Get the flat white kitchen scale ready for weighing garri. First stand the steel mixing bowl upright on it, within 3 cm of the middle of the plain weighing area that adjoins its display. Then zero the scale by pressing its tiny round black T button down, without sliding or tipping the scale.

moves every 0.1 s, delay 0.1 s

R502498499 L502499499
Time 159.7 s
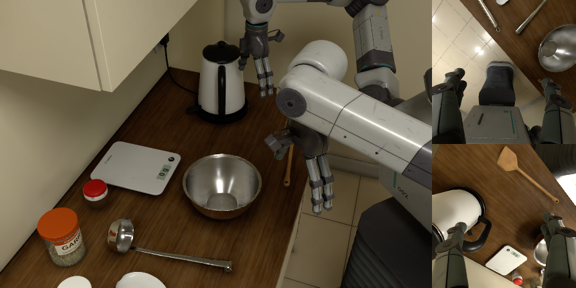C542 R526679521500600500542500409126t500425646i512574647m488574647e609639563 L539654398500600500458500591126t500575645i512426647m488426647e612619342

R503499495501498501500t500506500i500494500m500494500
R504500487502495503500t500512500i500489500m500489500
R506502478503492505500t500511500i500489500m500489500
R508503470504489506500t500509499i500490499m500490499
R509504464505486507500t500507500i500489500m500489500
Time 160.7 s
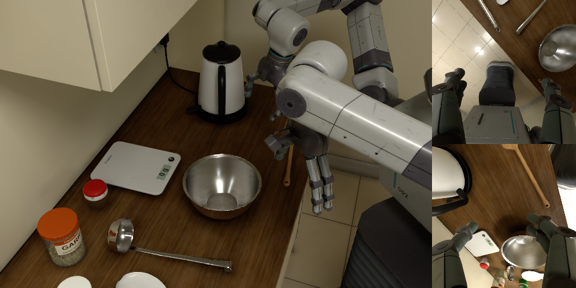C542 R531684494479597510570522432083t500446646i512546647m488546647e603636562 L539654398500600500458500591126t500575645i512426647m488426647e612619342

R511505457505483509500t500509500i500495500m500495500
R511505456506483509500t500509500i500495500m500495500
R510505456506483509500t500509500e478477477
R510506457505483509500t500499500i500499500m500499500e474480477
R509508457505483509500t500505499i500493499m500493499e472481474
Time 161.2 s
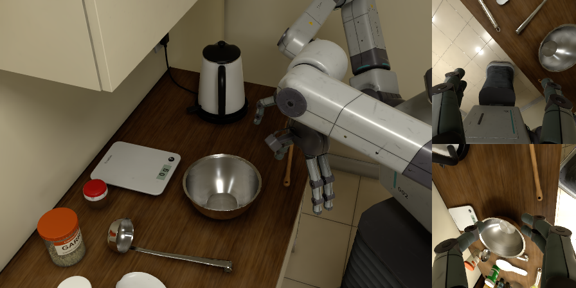C542 R535687473462592511581539456063t500458646i512537647m488537647e594625553 L539654398500600500458500591126t500575645i512426647m488426647e612619342

R507510458505483509500t500503500i500499500m500499500e470480469 L501499500
R505515461505483508500t500505500e466485469
R502518464505484508500t500506500i500498500m500498500e463489469
R498519475504486507500t500502500i500501500m500501500e467498476
R495518487503489506500e472506488
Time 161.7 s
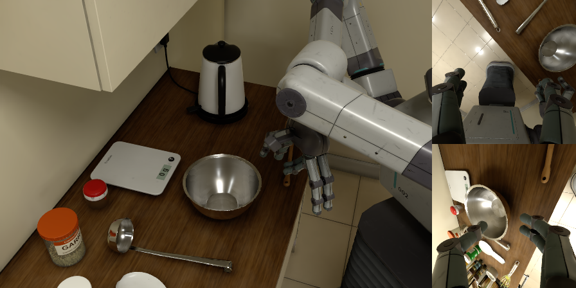C542 R537695451445583506582555488053t500464646i512534647m488534647e579617538 L539654398500600500458500591126t500575645i512426647m488426647e612619343

R496512496501493504500t500499500e481508496
Re489504499
R501499500
hold
hold
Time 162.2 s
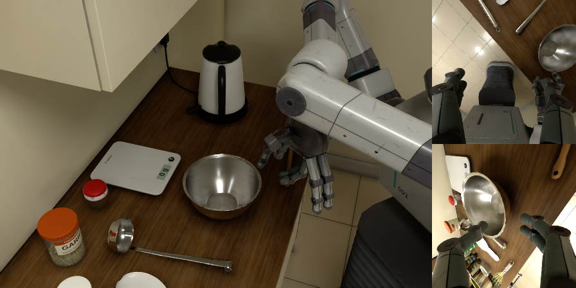C542 R535699449441581503580559496055t500463646i512535647m488535647e571618535 L539654399500600500458500591126t500575645i512426647m488426647e612619343

hold
hold
R502497500
hold
hold
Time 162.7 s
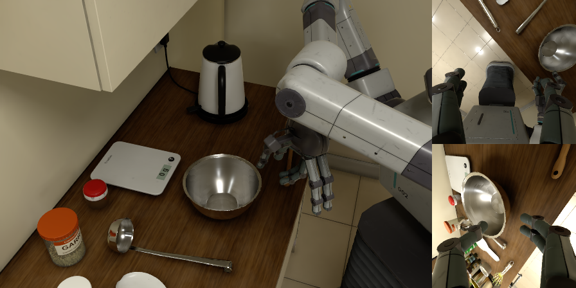C542 R535699449441581503581559496055t500463646i512535647m488535647e571618535 L539654398500600500458500591126t500575645i512426647m488426647e612619342

hold
R500500499t500501500i500499500m500499500
R494510500t500506500i500494500m500494500e484509496
R488521500t500512500i500488500m500488500e475512493
R484529500t500512500i500488500m500488500e475510489
R483530500t500502500i500499500m500499500e475510489
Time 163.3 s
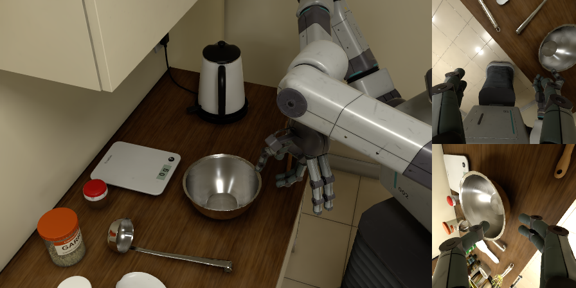C542 R533704449441581503581559496045t500469646i512531647m488531647e566621534 L539654398500600500458500591126t500575645i512426647m488426647e612619342

R486526501t500508498i500494499m500494499e475515492
R490518501t500503500i500497500m500497500e482513494
R496509500t500505500i500495500m500495500e490506495
R500502500t500503499i500497499m500497499e496503496
Rt500514495i500489497m500489497
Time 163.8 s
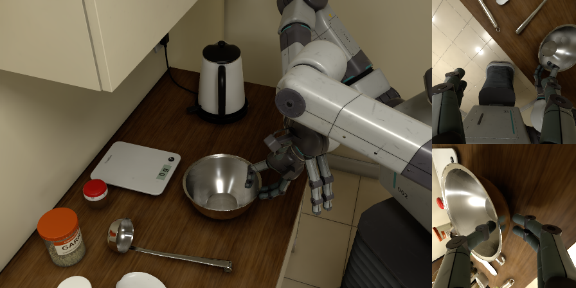C542 R525716449441581503581559496027t500478645i512522647m488522647e557626531 L539654398500600500458500591126t500575645i512426647m488426647e612619342

Rt500503500i500496500m500496500
Rt500501502i500498501m500498501
Rt500499503i500499502m500499502
Rt500502501i500497501m500497501
Rt500505500i500495500m500495500
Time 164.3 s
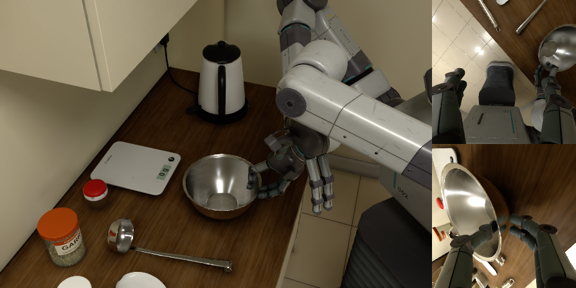C542 R526716449441581503580559496016t500483645i512517646m488517646e557626531 L539654398500600500458500591126t500575645i512426647m488426647e612619342

Rt500505500i500494500m500494500
Rt500505500i500494500m500494500
Rt500505500i500495500m500494500
Rt500505500i500494500m500499500
Rt500506497i500494497m500494497
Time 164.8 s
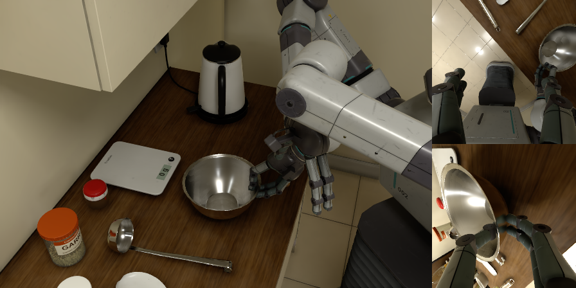C542 R526716449441581503580559496004t500490646i512510647m488511648e557626531 L539654398500600500458500591126t500575645i512426647m488426647e612619342

Rt500515492i500487494m500486494
Rt500523486i500481490m500479490
R501497499t500523486i500481490m500480490
R501493499i500481490m500480490
R501488499
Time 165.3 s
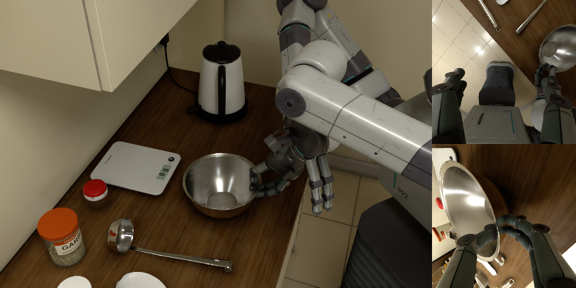C542 R525715449441581503581559496000t500492645i512508646m488509646e557626532 L539654398500600500458500591126t500575645i512426647m488426647e612619342

R502483500
R502481500
R502484500501501501500
R501489499
hold
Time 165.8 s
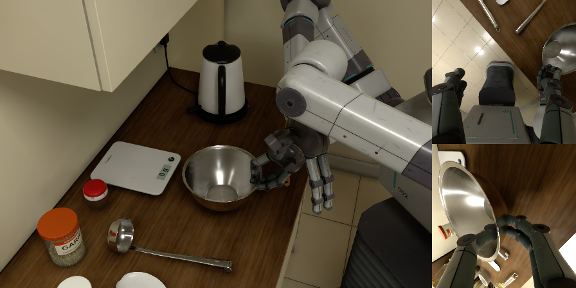C542 R526709449441581504581559496000t500492645i512508646m488509646e559626534 L539654399500600500458500591126t500575645i512426647m488426647e612619342

hold
hold
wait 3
R502498500
hold
hold
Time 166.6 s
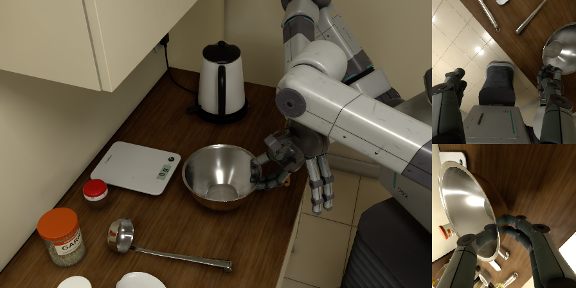C542 R526708449441581504581559496000t500492645i512508646m488509646e560626534 L539654398500600500458500591126t500575645i512426647m488426647e612619342

R502497500
hold
R500497500
R491495503500502501500
R480492507500504501500
R468490511500506501500
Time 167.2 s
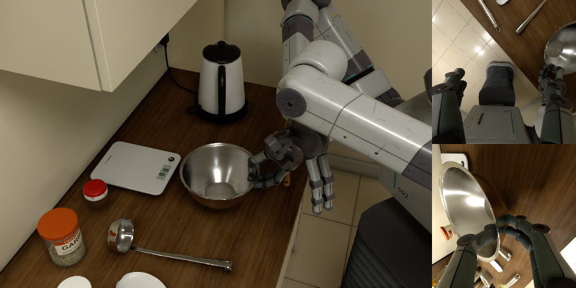C542 R524708450441581504581559495000t500492645i512508646m488509646e560626535 L539654398500600500458500591126t500575645i512426647m488426647e612619342

R459489514500508501500
R454490516499509501500
R450490517500510501500
R448492518500510501500e490507497
R447494518500511502500e487506493
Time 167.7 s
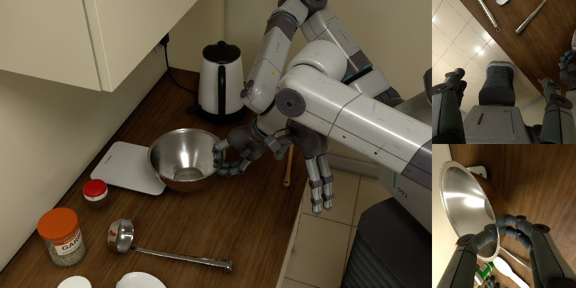C542 R499703459443581513579559482000t500492645i512508646m488509646e559630538 L539654399500600500458500591126t500575645i512426647m488426647e612619342

R449497518500510502500
R449497518500510502500
R451498517500510501500
R456499515500508501500
R461502513500505502500
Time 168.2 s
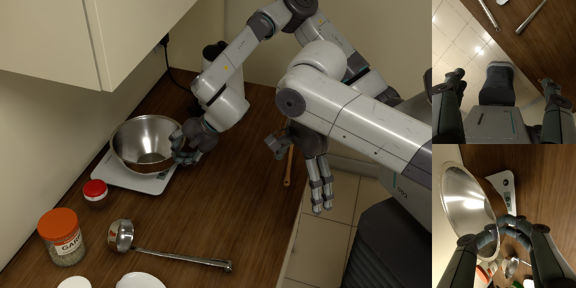C542 R473703469446581523574559467000t500492644i512508646m488509646e552633534 L539654398500600500458500591126t500575645i512426647m488426647e612619342

R467507512
R477511509
R485514506
R493514503
R498511501
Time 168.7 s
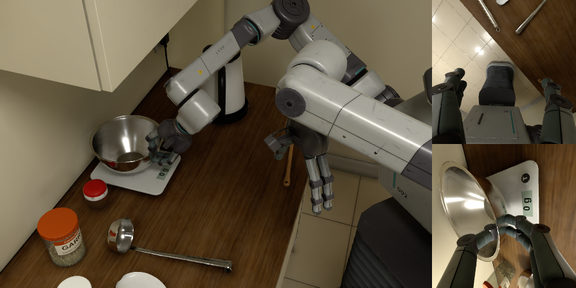C542 R458709474446580524572560465000t500492644i512508646m488509646e547636531 L539654399500600500458500591126t500575645i512426647m488426647e612619342

R501505499
hold
hold
hold
R502497500500500500500t500517491i500486494m500485493
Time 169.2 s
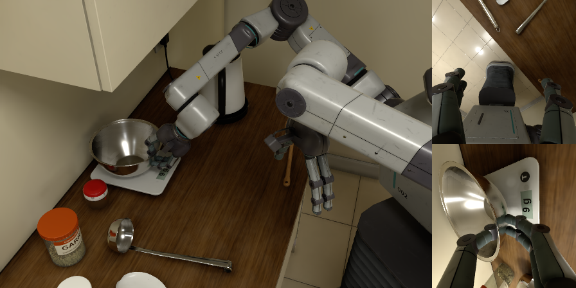C542 R458712474445580524572560465000t500492644i512508646m488509646e546636530 L539654398500600500458500591126t500575645i512426647m488426647e612619342

Rt500506497i500495498m500495498
Rt500499500i500501500m500501500
Rt500499500i500501500m500501500
Rt500499500i500502500m500502500
Rt500498500i500502500m500502500
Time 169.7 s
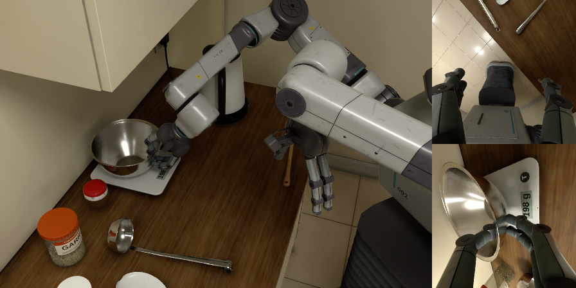C542 R458712474446580524572560465004t500490645i512510646m488511647e546636530 L539654398500600500458500591126t500575645i512426647m488426647e612619342

Rt500494500i500506500m500506500
R502496499t500488500i500513500m500512500
R506487498i500511500m500510500
R510477496500501500500i500507500m500506500
R516472498497505500500i500502500
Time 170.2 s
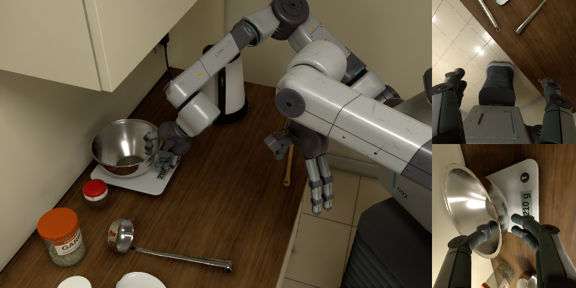C542 R459709473445580524572560465026t500479645i512521646m488521647e547636530 L539654398500600500458500591126t500575645i512426647m488426647e612619342

R521474504494510501500
R520483517491514501500e511506520
R515493528490515501500e511515527
R511499535489516501500
R509500536489517502500
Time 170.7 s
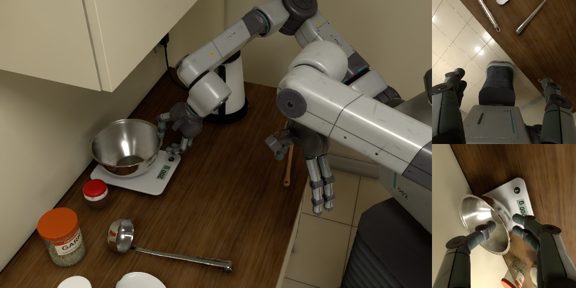C542 R467701481449583524562555444028t500477645i512522646m488522647e553637539 L539654398500600500458500591126t500575645i512426647m488426647e612619342

R507505533490517502500
R504511529490517501500
R499518517490515501500
R493523507491514501500
R490526499494511501500
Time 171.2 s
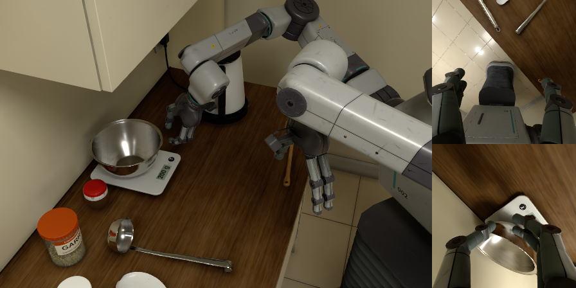C542 R468707495454586522541542419028t500477645i512522646m488522647e559648552 L539654398500600500458500591126t500575645i512426647m488426647e612619342

R491526496496507501500
R494525496498503501500
R496522498
R498516499
R500511499
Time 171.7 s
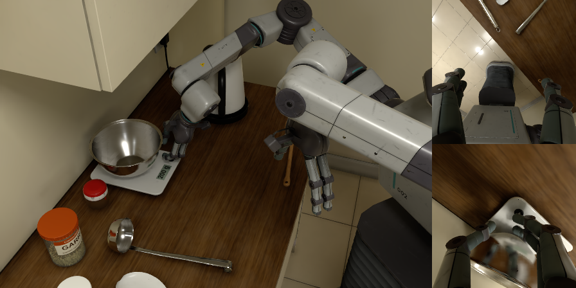C542 R464721494455587522533539414028t500477645i512522646m488522647e554649548 L539654398500600500458500591126t500575645i512426647m488426647e612619342

R502505499
hold
Ri500503502
Ri500505502
hold
R501502501i500507502
R501504501i500507503
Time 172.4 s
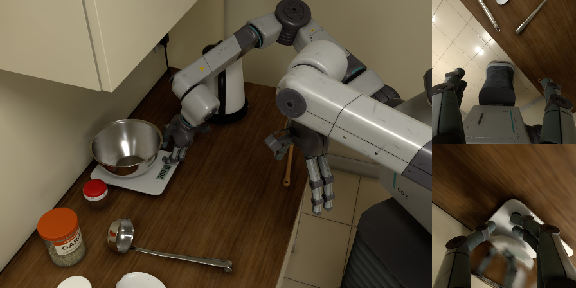C542 R464723493455587521533538414026t500477645i512518645m488522647e553649548 L539654398500600500458500591126t500575645i512426647m488426647e612619342

Ri500508503
Ri500509504
Ri500511504
Ri500512504
R501502502
R504493502i500514505
R509483502i500514505
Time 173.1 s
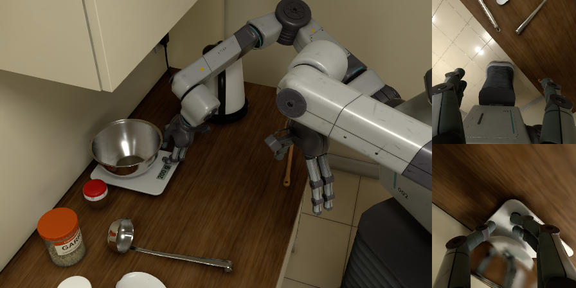C542 R464723493455587521533538414026t500477645i512518645m488522647e553649548 L539654398500600500458500591126t500575645i512426647m488426647e612619342

R522476500i500513504e510503511
R535472497t500497500i500506500m500503500
R542470493t500491500i500502497m500508500
R542472490t500486500i500505497m500514500
R542472487t500484500i500510498m500516500
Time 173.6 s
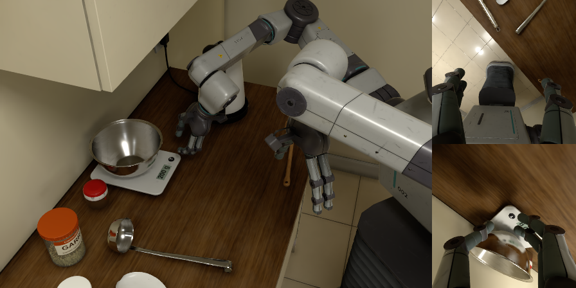C542 R478711492454586521533538414040t500472645i512531648m488526647e559651554 L540654399500600500458500591126t500575645i512426647m488426647e612619342

R539473486
R534475488m500507500
R527481492
R517488495
R507495498
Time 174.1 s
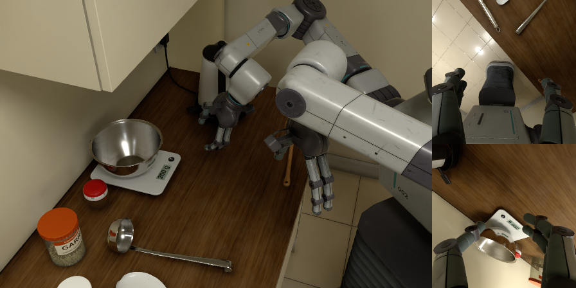C542 R494700486454586521533539414065t500459645i512541647m488540647e564650557 L539654398500600500458500591126t500575645i512426647m488426647e612619342

hold
hold
hold
hold
hold
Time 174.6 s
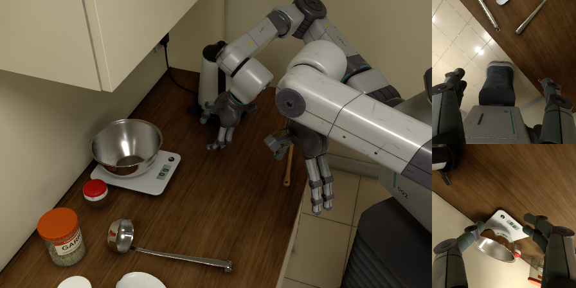C542 R495700486455587521533539414065t500458645i512541647m488540647e565649557 L539654398500600500458500591126t500575645i512426647m488426647e612619342

hold
hold
hold
hold
hold
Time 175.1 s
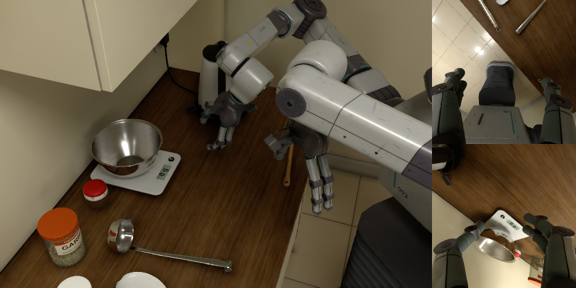C542 R495699486455587521533539414065t500458645i512541647m488540647e565649557 L539654398500600500458500591126t500575645i512426647m488426647e612619342

done
